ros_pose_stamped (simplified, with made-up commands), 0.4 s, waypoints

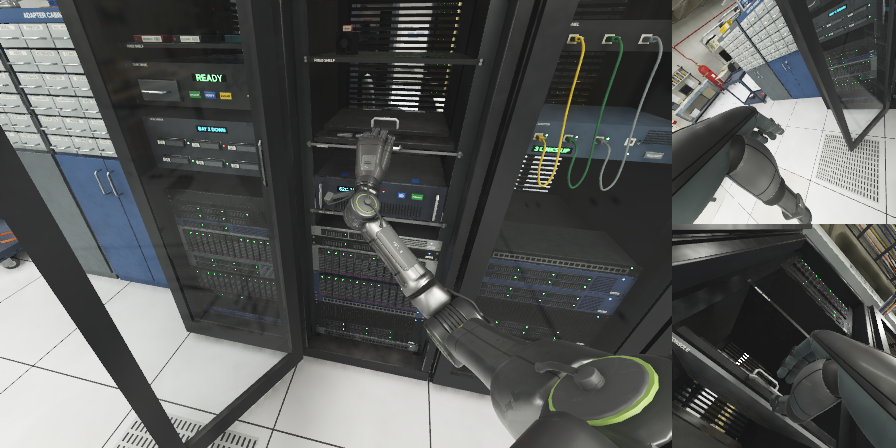R 792 -592 1056, 63 -76 -16, 16 -8 98, 28, tips 18 33 148, 25 78 149, 5 79 149, -15 79 145, -33 82 130. L 444 406 1183, 0 0 -100, -100 0 0, 114, tips 18 13 147, 25 -124 148, 5 -124 149, -15 -125 145, -33 -123 122. Camera 130 -48 1331, 72 -45 -53, -53 -85 0
right_pose: {position: {x: 0.7921, y: -0.5918, z: 1.0560}, orientation: {x: 0.707, y: 0.284, z: 0.199, w: 0.617}}
right_gripper: {position: 0.0279}
right_thumb: {thumb_x: 0.0181, thumb_y: 0.0329, thumb_z: 0.1481}
right_index: {index_x: 0.0246, index_y: 0.0785, index_z: 0.1488}
right_middle: {middle_x: 0.0048, middle_y: 0.0788, middle_z: 0.1494}
right_ring: {ring_x: -0.0147, ring_y: 0.0789, ring_z: 0.1451}
right_little: {little_x: -0.0328, little_y: 0.0816, little_z: 0.1303}
left_pose: {position: {x: 0.4437, y: 0.4061, z: 1.1826}, orientation: {x: 0.707, y: -0.707, z: -0.001, w: 0.001}}
left_gripper: {position: 0.1142}
left_thumb: {thumb_x: 0.0179, thumb_y: 0.0126, thumb_z: 0.1470}
left_index: {index_x: 0.0251, index_y: -0.1241, index_z: 0.1484}
left_middle: {middle_x: 0.0048, middle_y: -0.1245, middle_z: 0.1491}
left_ring: {ring_x: -0.0149, ring_y: -0.1253, ring_z: 0.1446}
left_little: {little_x: -0.0334, little_y: -0.1229, little_z: 0.1224}

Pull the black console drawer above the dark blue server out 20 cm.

right_pose: {position: {x: 0.8157, y: -0.6208, z: 1.0507}, orientation: {x: 0.712, y: 0.276, z: 0.206, w: 0.612}}
right_gripper: {position: 0.0185}
right_thumb: {thumb_x: 0.0181, thumb_y: 0.0379, thumb_z: 0.1481}
right_index: {index_x: 0.0246, index_y: 0.0755, index_z: 0.1498}
right_middle: {middle_x: 0.0048, middle_y: 0.0728, middle_z: 0.1494}
right_ring: {ring_x: -0.0147, ring_y: 0.0729, ring_z: 0.1451}
right_little: {little_x: -0.0328, little_y: 0.0756, little_z: 0.1303}
left_pose: {position: {x: 0.4436, y: 0.4064, z: 1.1825}, orientation: {x: 0.707, y: -0.707, z: -0.001, w: 0.000}}
